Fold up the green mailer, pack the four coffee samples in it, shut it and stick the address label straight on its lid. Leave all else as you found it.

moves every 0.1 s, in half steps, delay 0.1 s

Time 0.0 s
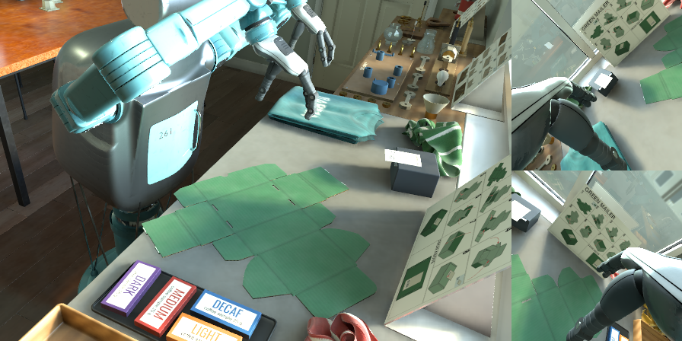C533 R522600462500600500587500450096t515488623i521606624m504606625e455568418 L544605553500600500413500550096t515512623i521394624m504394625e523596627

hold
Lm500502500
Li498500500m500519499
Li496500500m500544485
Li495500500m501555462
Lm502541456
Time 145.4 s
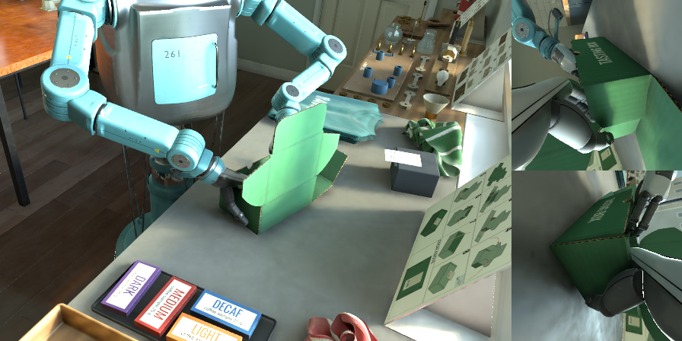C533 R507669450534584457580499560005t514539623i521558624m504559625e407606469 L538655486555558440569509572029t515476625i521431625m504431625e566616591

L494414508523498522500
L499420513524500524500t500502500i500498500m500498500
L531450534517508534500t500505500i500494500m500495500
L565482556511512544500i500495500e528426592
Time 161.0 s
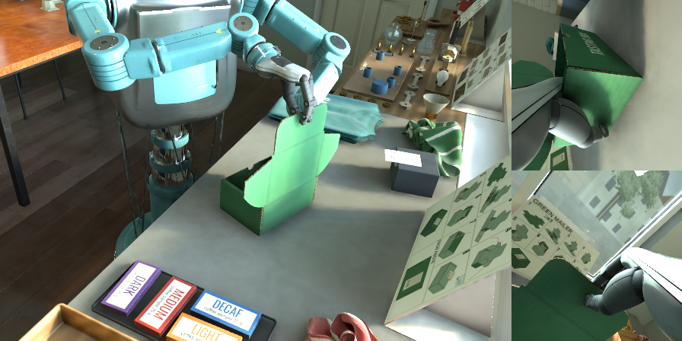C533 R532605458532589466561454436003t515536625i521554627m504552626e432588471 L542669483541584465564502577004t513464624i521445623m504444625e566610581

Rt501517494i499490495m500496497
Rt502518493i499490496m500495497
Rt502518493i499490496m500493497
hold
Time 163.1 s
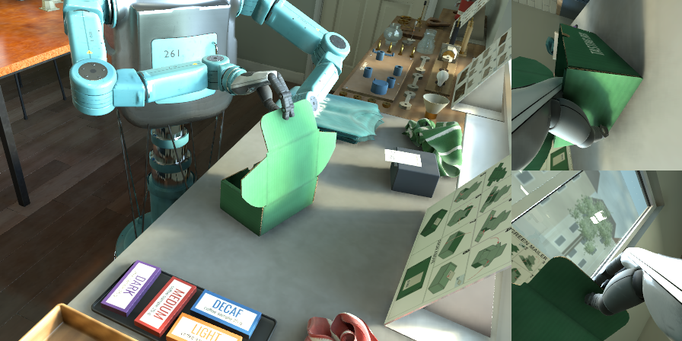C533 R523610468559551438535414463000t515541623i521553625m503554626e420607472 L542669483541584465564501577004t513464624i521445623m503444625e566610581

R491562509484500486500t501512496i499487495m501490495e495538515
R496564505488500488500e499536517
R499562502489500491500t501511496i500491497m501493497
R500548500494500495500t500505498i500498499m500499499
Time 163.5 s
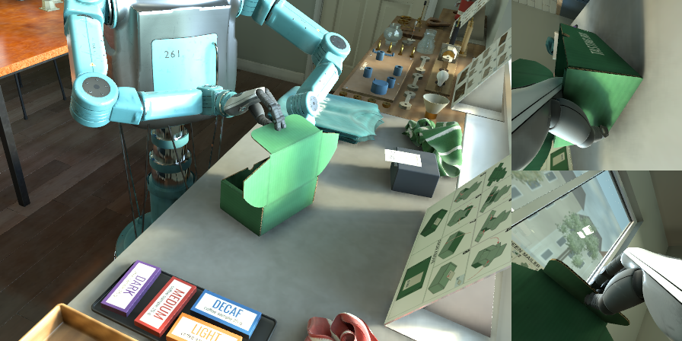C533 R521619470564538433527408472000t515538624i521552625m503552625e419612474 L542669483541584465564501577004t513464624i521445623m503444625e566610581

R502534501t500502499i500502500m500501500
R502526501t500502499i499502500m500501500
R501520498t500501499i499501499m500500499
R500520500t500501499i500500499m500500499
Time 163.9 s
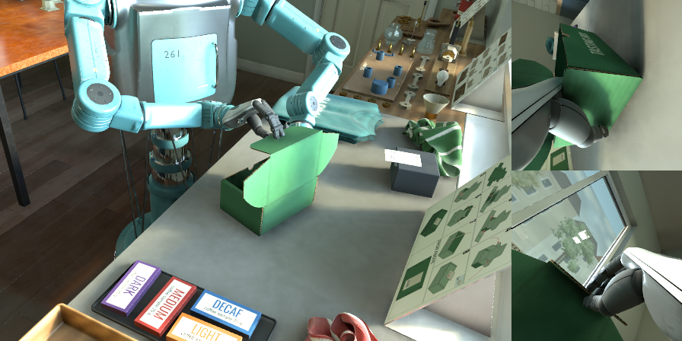C533 R520624470565533432523406476007t515536624i521557626m503558627e419616476 L542669483541584465564501577004t513464624i521445623m503444625e566611581

R500520500t500497499i500504499m500504499
R503524497507502508500t500493499i500507499m501507498
R505526494514500513500t500491500i500507499m501506498
R505522494515500516500t500495501i500505500m501504499
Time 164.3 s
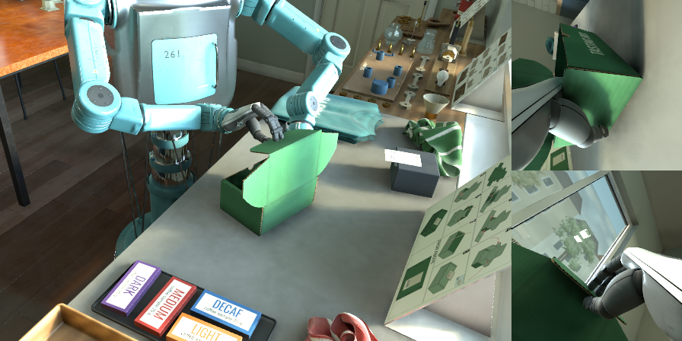C533 R520628471564537432526407473018t515531623i521563625m504565625e419617477 L542669483541584465564501577004t513464624i521445623m503444625e566611581

R505516494515500516500t500500501i501503500
R507512494517500516500i501501500m501498500e503486493
R507512494517500516500i501499500m501497499e503484493
R509514491515500516500i500498500m500495499e504488495
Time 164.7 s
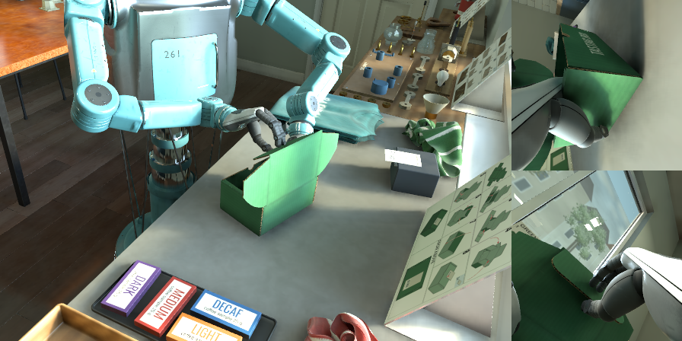C533 R521631470559551438536414463024t515529624i522568625m505569625e419615476 L542669483541584465564501577004t513464624i521445623m503444625e566610581

R509514491514500513500i500497500m500495499e503492497
R499500502505500504500i499496500m499498500e499496497 Lt502486495i500504499m501509496
R485482518495500496500i499495500m500499501e493500497
R470466532e487498494
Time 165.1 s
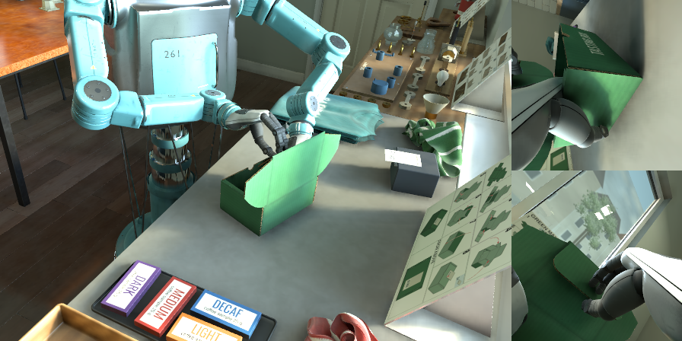C533 R521633469555559441541419458021t515529624i522567625m505564624e419614475 L542669483541584465564501577004t513464624i521445623m504444625e566610581

R455458537m500500501e480494491
R432470515i501500500e450492484
R417488489i500501500e423490480
R441498484i500501500e442492487
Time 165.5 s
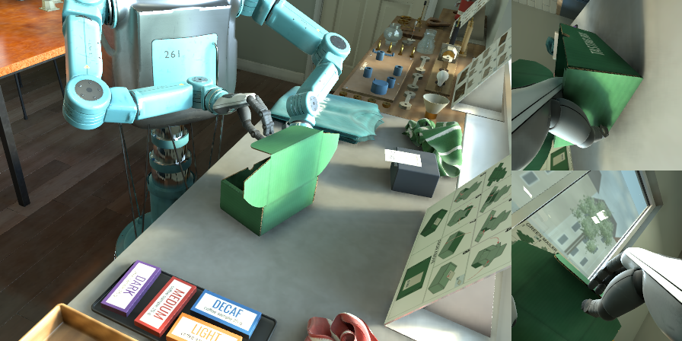C533 R511625475557557440540418460019t515529624i521563625m504565626e413613473 L542669483541584465564502577004t513464624i521445624m504444625e566611581

R477500492
hold
hold
hold
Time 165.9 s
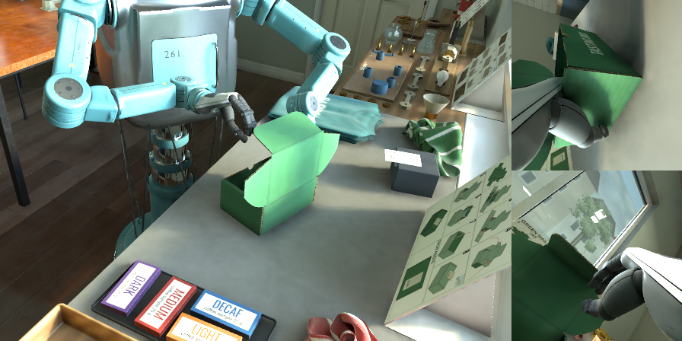C533 R504625473557557440540418460020t515529624i521564625m504564626e406612471 L542669483541584465564502577004t513464624i521445624m504444625e566610581

Re498510505
Re487536518
Re479560532
Re476568542
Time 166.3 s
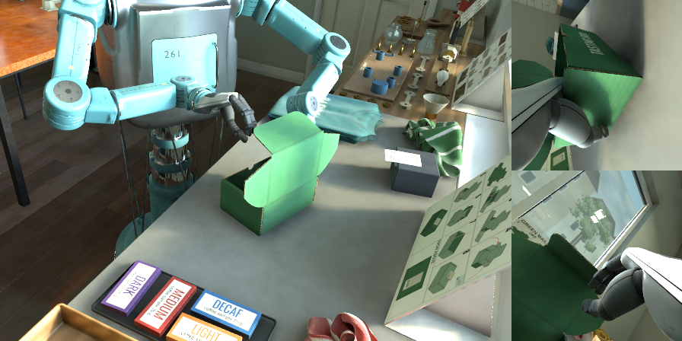C533 R504625473556557440540418459020t515530624i521564625m504564626e403619475 L542669483541584465564501577004t513464624i521445624m504444625e566611581

Re478568549
R502500501e481566555
Re486564560
Re488562565
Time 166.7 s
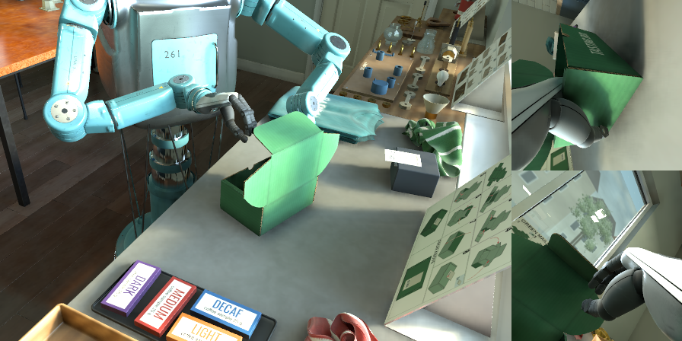C533 R504625473556557440540418459020t515530624i521564625m504564626e400629483 L542669483541584465564501577004t513464624i521445624m504444625e566611581

Re493558569
Re497554573
Re501550580
Re506546584
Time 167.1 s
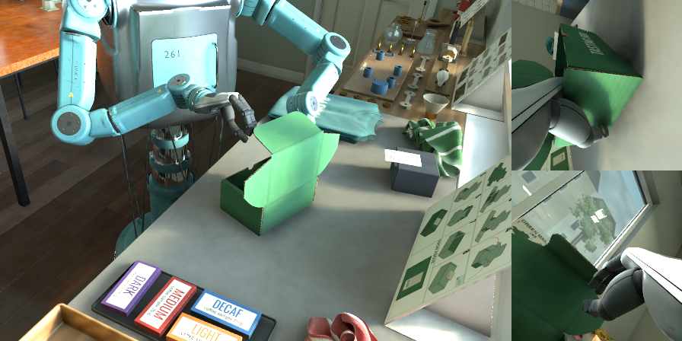C533 R504625473556557440540418459020t515530624i521564625m504564626e399644502 L542669483541584465564501577004t513464624i521445624m504444625e566610581

Re511540586
Re517534589
Re521528589
Re526522589
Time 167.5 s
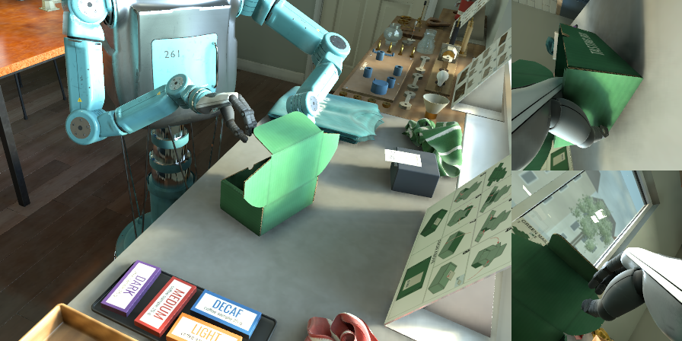C533 R504625473557557440540418459020t515530624i521564625m504564626e401650515 L542669483541584465564501577004t513464624i521445624m504444625e566610581

Re528514588
R487506490502492505500t500495500i500505500m500505500e498504532 L502502501496500500500t501492497i500502499m501505498
R458514472503476521500t500489500i500510500m500510500 L504496500492502503500t500499500i500501500m500501500
R436518458505462533500t500485500i500515500m500515500 L503494499492502503500t500501500i500499500m500499500
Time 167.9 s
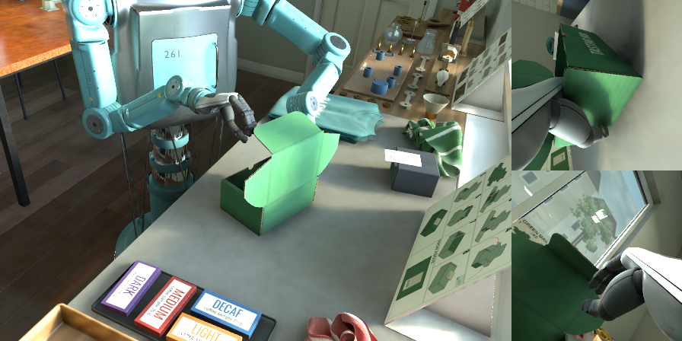C533 R503626473557558442542419460021t515529624i521565625m504565626e404653530 L542669483541584464563502577005t513464624i521445624m504444625e566611581

R429520454507456538500t500483500i500517500m500517500 Lt500501500i500498500m499498500
R429522454508456541500 Lt500501500i500497500m500498500
R428522456510456542500 Lt500502499i500497500m500497499
R429522454510458540500t500497500 Lt501507500i500492501m500490499
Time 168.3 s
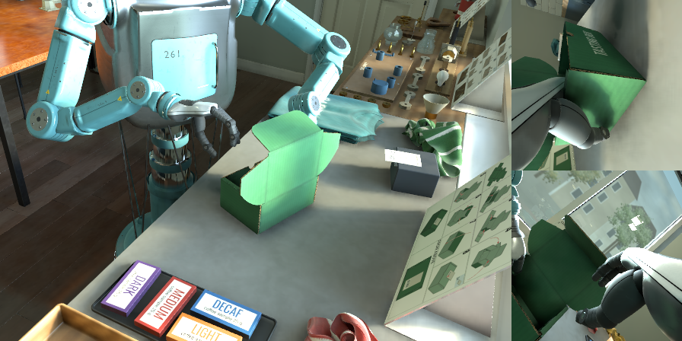C533 R487631464553577463575438477060t515510625i521585626m504585626e373631491 L542668482539583461564506577010t513467624i521442624m504441626e566611583

R432522456509460537500 Lm500491500
R435520455509462537500 L497492503501500503500i500494501m500494500
R435520455509464537500 L488466512505500504500t501502501i500497501
R435520455508462535500 L478438523507500508500
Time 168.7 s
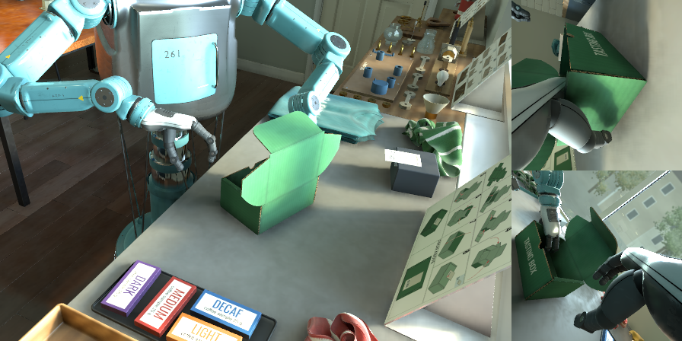C533 R474636457540590480591459496063t515508625i521585625m504586626e363610480 L542668483539584461564506577024t514473624i521435625m504432625e566611583

R434522457508458536500 L473424530509500509500t501500500i500498500
R433524459509456539500 L471420531509500509500i500499500e521452507
R433524459510456540500 L473418530510500511500
R437524460509458539500 L474420532512500512500
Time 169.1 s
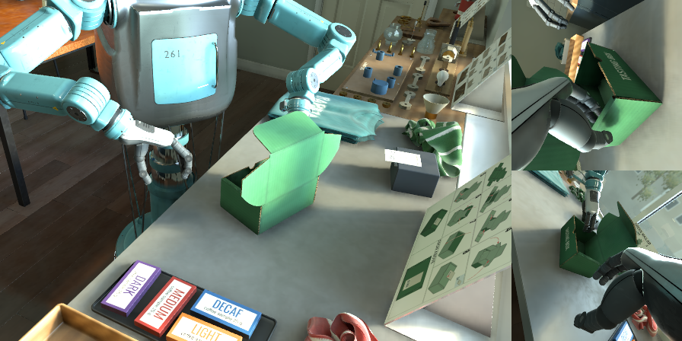C533 R457642447515599495596487526063t515508625i521585625m504586626e368602474 L535651489533588466564505577026t515474624i521433625m504432625e571600585

R458516476505472527500 L492426547513492515500
R484506493 L514432566511482518500
L536442576512476521500
R500500500499500502500 L548452577515474520500
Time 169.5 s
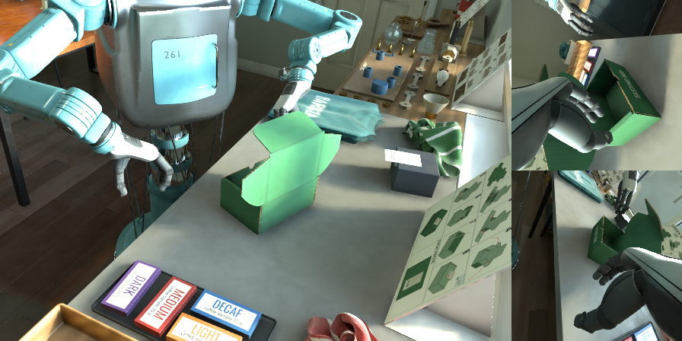C533 R450644442501600500591499541063t515508625i521585625m504586626e372601472 L534637499526593475558506581026t515474624i521433625m504432625e574593591

L556456574515474520500
L559458573512476521500
L561460574512476521500
L563462575514476522500
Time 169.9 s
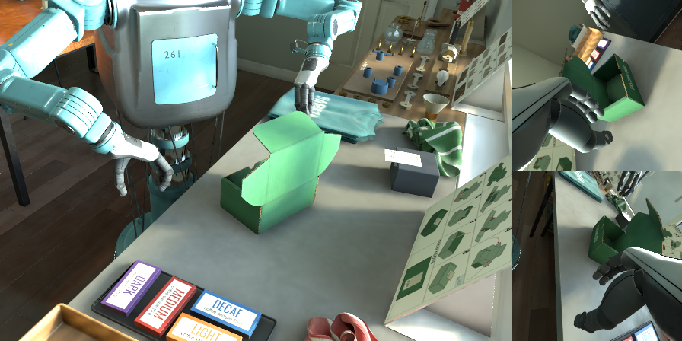C533 R450644442501600500591499542063t515508625i521585625m504586626e373601472 L545627516515598488542505591026t515474624i521433625m504432625e576586609

L564462573515474520500
L561464569513476519500
L540476547509484513500
hold
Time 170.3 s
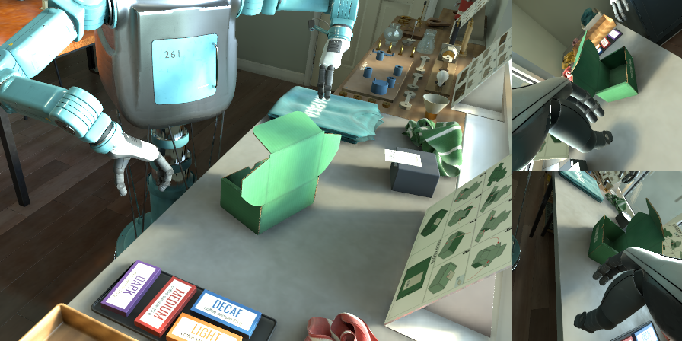C533 R450644442501600500591499541063t515508625i521585625m504586626e373601472 L557619532502600498525501597026t515474624i521433625m504432625e573580626

hold
hold
hold
hold
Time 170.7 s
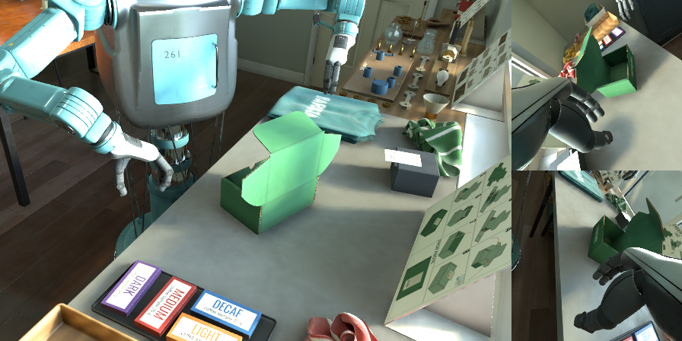C533 R450644442500600500591500541063t515508625i521585625m504586626e373601472 L559618534499600501522500598026t515474624i521433625m504432625e572580627

R499500502 L500500500
hold
L501500503
hold
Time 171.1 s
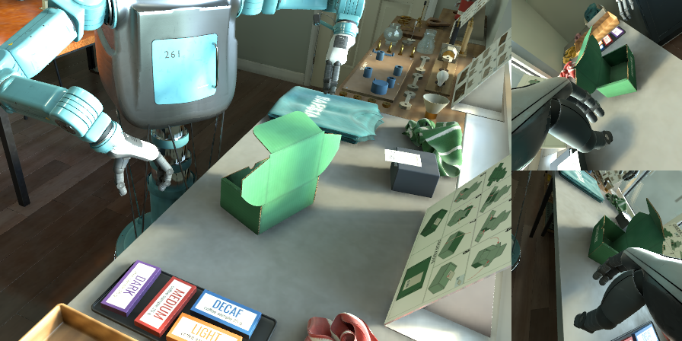C533 R450644443500600500591500541063t515508625i521585625m504586626e372601472 L559618534499600501522500598026t515474624i521433625m504432625e572580627

hold
hold
B500498502
B501492508
B502483517
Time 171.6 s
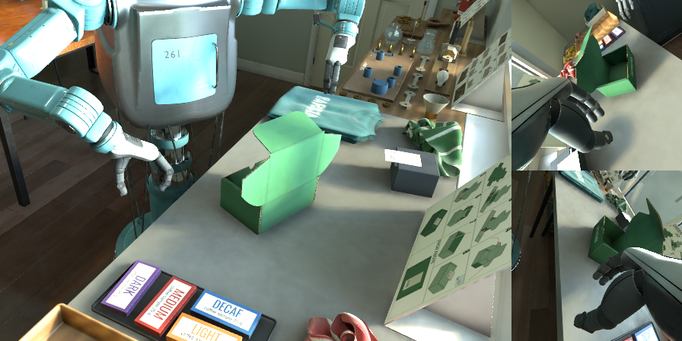C533 R450644442500600500591500542063t515508625i521585625m504586626e372601470 L559618535499600500521500598026t515474624i521433625m504432625e571580628

B503473527
B504464535
B505456543
B506449550
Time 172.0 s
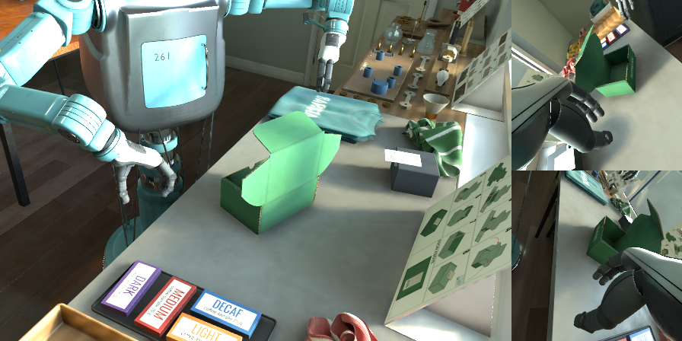C533 R452644435500600500587500550063t515508625i521585625m504586626e373601459 L553618537499600500512500599026t515474624i521433625m504432625e560580631

B507444556
B509440560
B509437563
B509435565
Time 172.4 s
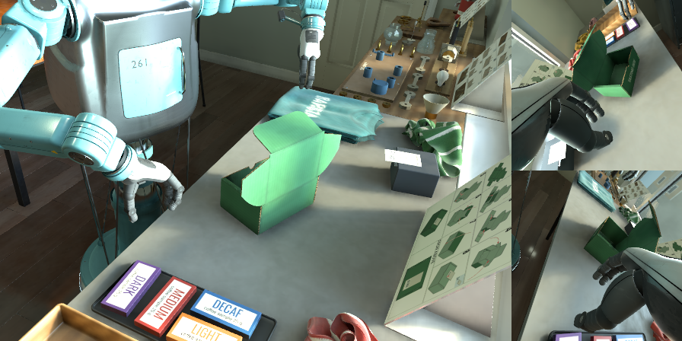C533 R460644420500600500575500567063t515508625i521585625m504586626e378601425 L538618541499600500492500600026t515474624i521433625m504432625e523580634

B510434566
B510435565
B509437563
B508441559
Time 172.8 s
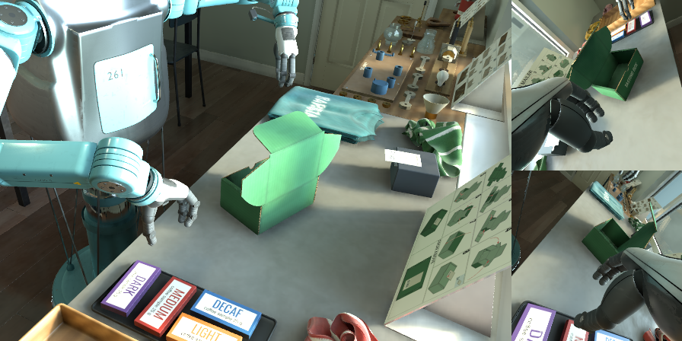C533 R471644407500600500560500580063t515508625i521585625m504586626e390601396 L523618541499600500472500596026t515474624i521433625m504432625e490580629

B507446554
B506452548
B505459541
B504468533
